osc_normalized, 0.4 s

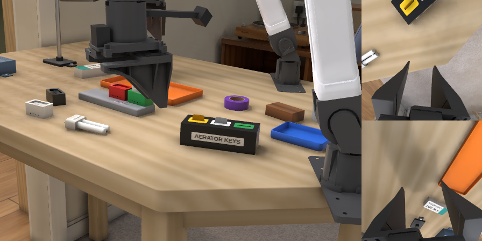R 397 -297 114, -1 -1 -100, 1 100 -1, 75. L 346 252 106, -3 -1 -100, -49 87 1, 48. Camera 268 961 315, 5 -94 -33, -100 -7 4

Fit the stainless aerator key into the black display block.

[0.000, 0.000, 0.000, 0.000, 0.000, 0.000, -1.00, -0.259, -0.204, -0.009, 0.019, 0.004, 0.441, -0.02]
